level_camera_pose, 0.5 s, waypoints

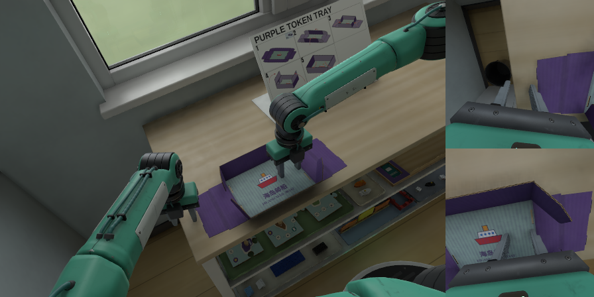R 78 619 479, 0 100 0, 91 0 42, 44. L -218 620 354, -5 100 -1, 99 5 15, 42. Base. Camera 633, -13 72 68, 98 18 0
R519655370500600500591500542044 L445655338495600499599505515042 B500500500

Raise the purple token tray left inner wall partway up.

R519657370500600500591500542044 L449651340496600499599505515044
